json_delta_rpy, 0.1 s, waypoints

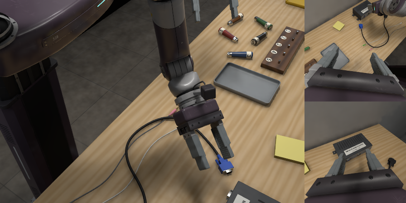R 521 -79 144, 67 -51 -54, -50 -85 17, 60. L 374 290 256, 42 -54 -73, -83 -56 -6, 94. Camera 587 -505 733, -32 62 -71, 89 46 0

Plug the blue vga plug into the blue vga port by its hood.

{"right": {"position": {"x": -7.5, "y": 84.4, "z": -36.8}, "rotation": {"roll": 11.5, "pitch": 3.0, "yaw": -9.9}}, "left": {"position": {"x": 0.6, "y": -1.4, "z": 0.1}, "rotation": {"roll": 0.0, "pitch": 0.0, "yaw": -0.1}}}
